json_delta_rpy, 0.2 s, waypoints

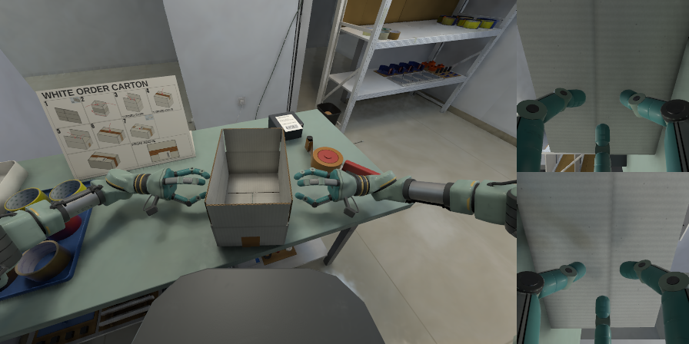R 487 -122 102, 1 100 0, 50 -1 87, 44, tips 0 -30 147, 26 15 146, -26 15 147. L 489 160 104, -1 -100 0, -50 0 -86, 44, tips 0 30 147, 26 -15 147, -26 -15 147. Base. Head 0 46. Camera 107 0 551, 69 0 -72, 0 -100 0

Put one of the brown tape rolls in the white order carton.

{"right": {"position": {"x": -0.1, "y": 0.2, "z": 0.2}, "thumb": {"thumb_x": 0.0, "thumb_y": -0.2, "thumb_z": 0.1}, "index": {"index_x": -0.2, "index_y": -0.1, "index_z": -0.1}, "middle": {"middle_x": 0.4, "middle_y": -0.1, "middle_z": -0.1}}, "left": {"position": {"x": -2.1, "y": 16.2, "z": 29.4}, "rotation": {"roll": 0.5, "pitch": -2.9, "yaw": -1.5}, "grip": 0.25, "thumb": {"thumb_x": 0.0, "thumb_y": -6.0, "thumb_z": 0.0}, "index": {"index_x": -4.0, "index_y": 2.0, "index_z": 0.0}, "middle": {"middle_x": 4.0, "middle_y": 3.0, "middle_z": 0.0}}, "base": {"forward": 0.1, "left": 0.0, "turn_left": 0.0}, "head": {"pan": 0.1, "tilt": 0.0}}
